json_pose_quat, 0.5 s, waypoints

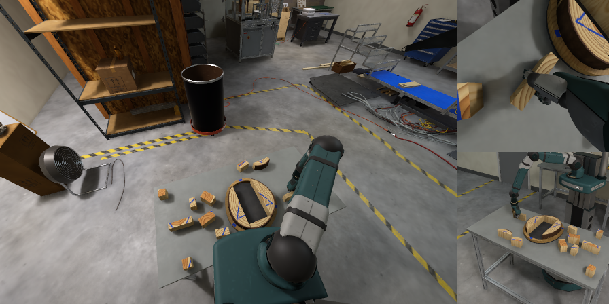R 452 -346 37, 13 -59 -80, -17 78 -60, 0, tips 66 81 83, 22 52 77, 5 52 79. Base. Camera 17 163 976, 65 -8 -76, -12 -99 0
{"arm": {"position": [0.452, -0.346, 0.037], "rotation": [0.033, -0.101, 0.943, -0.315], "gripper": 0.000, "thumb": [0.066, 0.081, 0.083], "index": [0.022, 0.052, 0.077], "middle": [0.005, 0.052, 0.079]}, "base": [0.000, 0.000, 0.000]}

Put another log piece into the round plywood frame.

{"arm": {"thumb": [0.047, 0.090, 0.073], "index": [0.022, 0.053, 0.077], "middle": [0.005, 0.053, 0.080]}}
